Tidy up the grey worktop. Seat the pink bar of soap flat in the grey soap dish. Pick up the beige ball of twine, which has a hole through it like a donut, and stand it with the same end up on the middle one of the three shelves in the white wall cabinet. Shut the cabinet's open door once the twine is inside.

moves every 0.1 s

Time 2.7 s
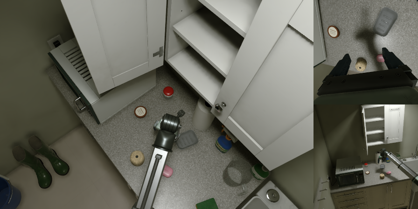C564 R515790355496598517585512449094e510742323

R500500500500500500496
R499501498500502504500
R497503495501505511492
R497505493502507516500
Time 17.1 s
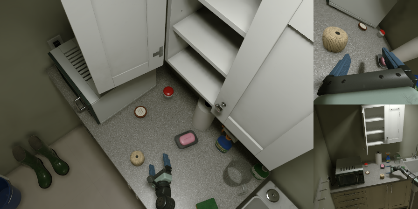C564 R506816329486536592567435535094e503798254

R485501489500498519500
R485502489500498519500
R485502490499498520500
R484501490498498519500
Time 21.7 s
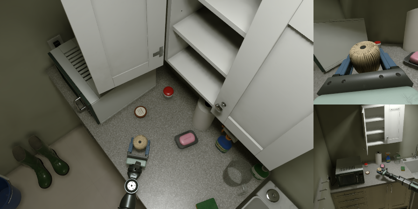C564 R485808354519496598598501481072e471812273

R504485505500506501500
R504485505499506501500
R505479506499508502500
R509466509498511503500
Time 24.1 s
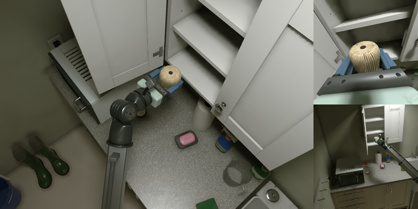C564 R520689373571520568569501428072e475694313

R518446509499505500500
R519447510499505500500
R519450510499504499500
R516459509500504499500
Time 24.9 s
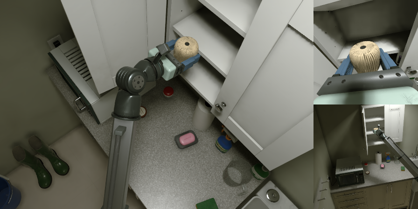C564 R530662379576520562563500422072e482666324

hold
R503500503
R514501512
R526503522
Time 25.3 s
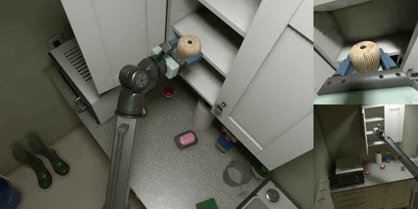C564 R534662381576521562563500422072e484666325

R534503528
R537502531
R535501529
R531501527
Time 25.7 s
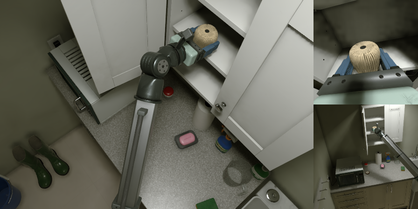C564 R548663394576521562563500422072e497666337

R526502521
R520503515
R512504510
R507505506
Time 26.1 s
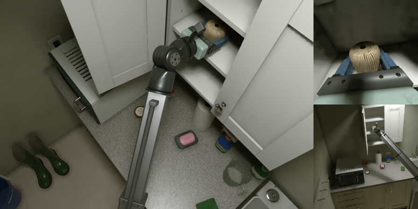C564 R555665399576520562563500422072e506667344

R504505503
R503505502
hold
R500501500
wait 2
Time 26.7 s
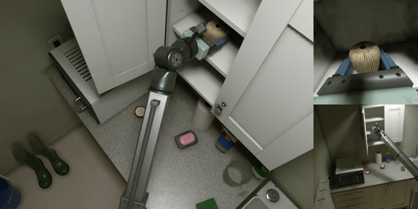C564 R556666400576520562563500422072e507668345

R500502500499501500515
hold
R500502500500500500500
hold
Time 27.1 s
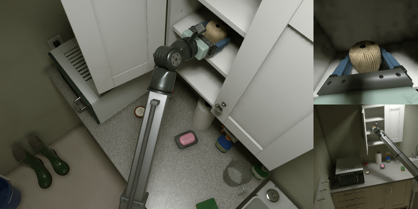C564 R556667400576520561563500422086e506669345

hold
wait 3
R492499494
R483498486
R472497477
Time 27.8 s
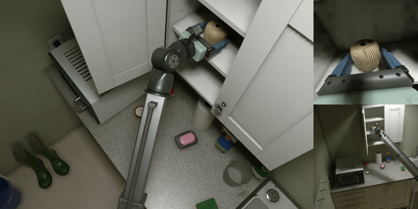C564 R553666398576520562563500422087e504669342

R466498472
R459498468
R457501467499500500478
R454503471497500501500
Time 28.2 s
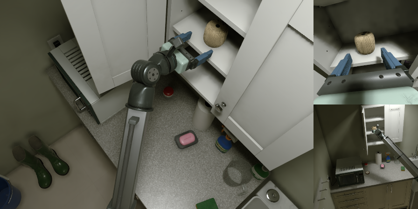C564 R537666385576521562563500422087e489669330

R450504475496501501460
R448505478496501501460
R448507480495501501460
R448506480495500502460
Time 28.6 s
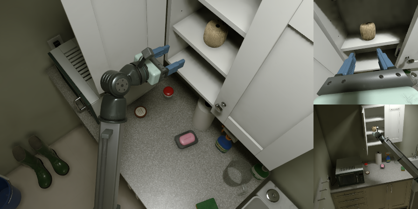C564 R517668376576525559562496422059e470669322

R448506482495500502460
R447506482494500501460
R447507483494501501460
R447507484494501501500
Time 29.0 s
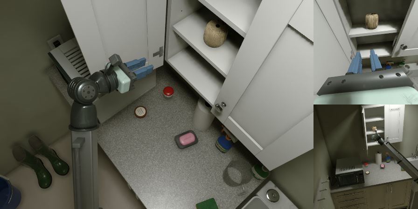C564 R495670368576531557562491422023e450668316

R447508485494501502500
R447508486494500501500
R445507487494500501500
R445507489494500501500
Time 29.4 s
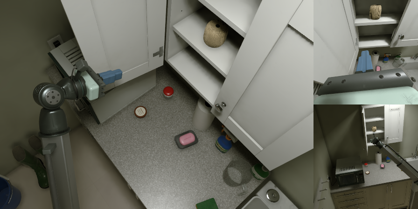C564 R472673363576537554562485423000e430668313

R447508492494501502500
R446508496493501502500
R444509503493501501500
R448509514492500501500
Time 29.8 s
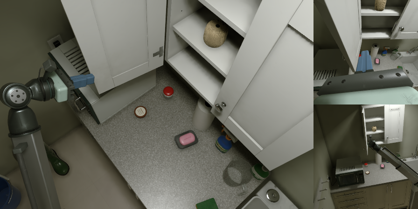C564 R450677361576543549561480424000e410668314

R454510525492500502500
R465509537491501502500
R477510544491501502500
R499510545491502501500
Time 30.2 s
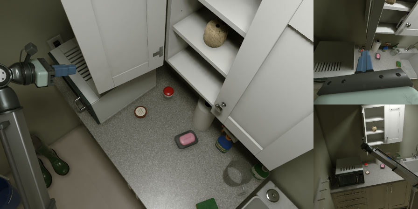C564 R435681375575550543561472426000e397666331

R517510542492502501500
R528508532493502501500
R527506521495501501500
R519502509
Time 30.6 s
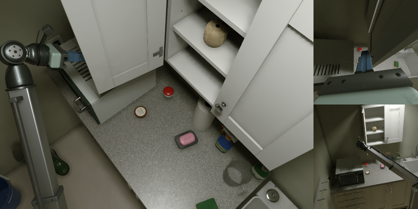C564 R444684388576555535559465427000e404666348

hold
hold
hold
R505500491
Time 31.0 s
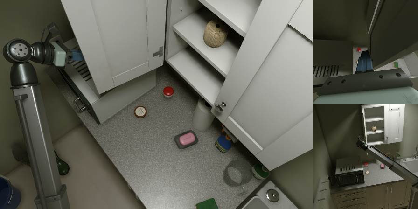C564 R446684389575556535559465428000e406666348

R511500481
R516500472
R518500469
R523500464
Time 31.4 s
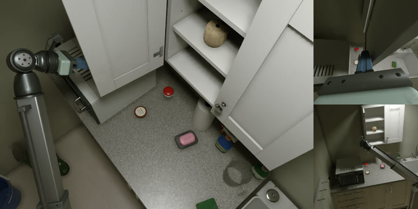C564 R451684379575555535559465428000e411667338

R527500461499499500500
R533500460
R537500462500499500500
R539501467
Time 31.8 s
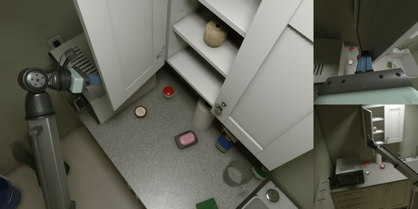C564 R464684363575556536560465429000e423668323

R542500469500499500500
R545499473
R546500476
R548500480500499500500
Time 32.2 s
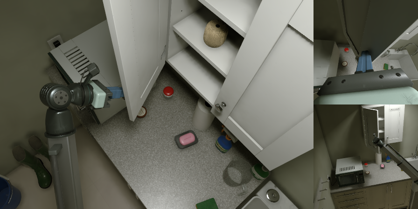C564 R482684352574556537561465429000e439668311

R549499483
R551499487
R551500491
R550501496500499500500
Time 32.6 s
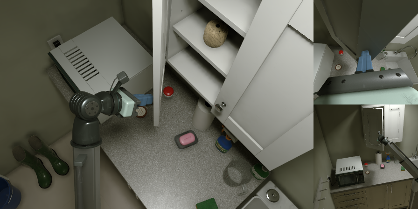C564 R502684346574556537562465430000e458668305

R552500500
R550500504
R549500507500499500500
R544500509
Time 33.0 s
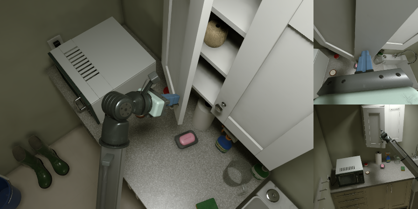C564 R523684347573556538563465431000e477668306

R541499511
R535499513
R532499513500499499500
R527500514
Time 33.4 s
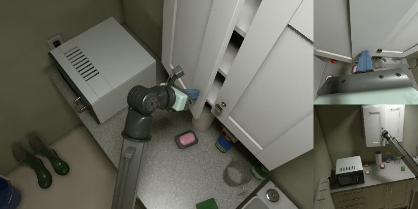C564 R538684352573556539564465431000e491668310

R523500512
R518500512
R516500510
R512500508
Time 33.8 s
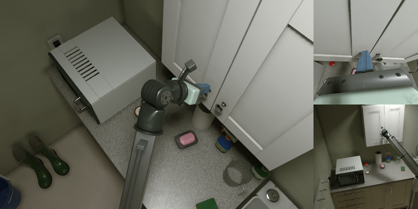C564 R547684356573556539564465432000e499667315

R510500506
R507500506
R508500506
hold
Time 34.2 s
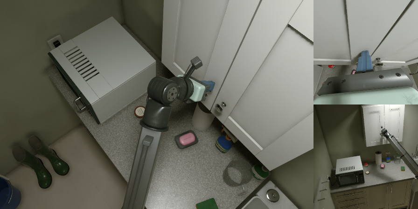C564 R550684359573556539564465432000e502667317

R502500501
hold
hold
R489500491500500500540
R477501481500500500540
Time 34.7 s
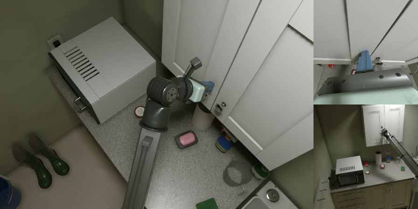C564 R548684357573556539564465432000e501667317

R467502473500500500540
R467503472500500500540
R466504472500500500540
R467505474500500500540
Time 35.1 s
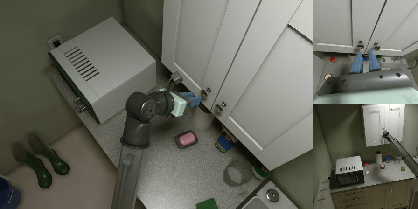C564 R534685346573556540564465432025e489669306

R469506475500500500540
R471506476500500500540
R476506480500500500540
R478506482500500500540
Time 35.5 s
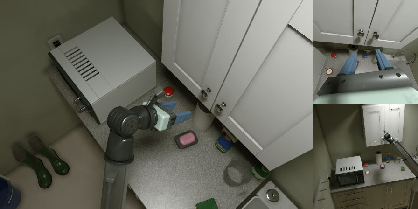C564 R523688337573555540564465432061e478672296

R481505485500500501538
R486504488
R491502493500500500500
hold
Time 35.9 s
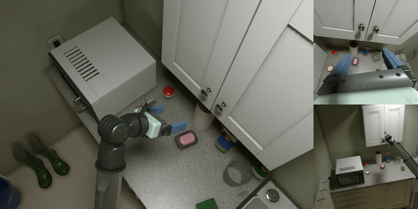C564 R517689332573556540564465432094e473674291

hold
hold
hold
hold
